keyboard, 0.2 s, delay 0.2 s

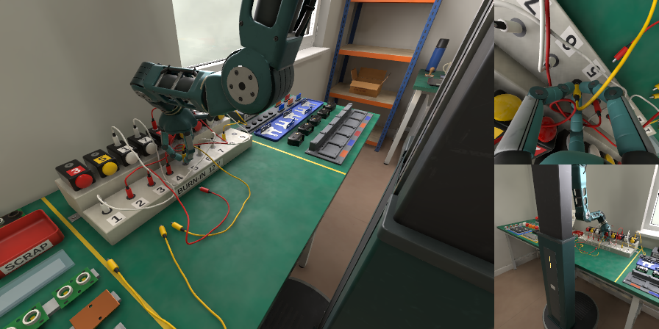R -182 370 562, 0 100 0, -30 0 -95, 9, tips 0 -12 152, 12 7 152, -11 6 151. Base. Camera 442, 1 58 82, 100 -2 0

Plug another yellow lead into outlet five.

> f3 x9 thumb 0 2 0 index -2 0 -1 middle 1 0 -1
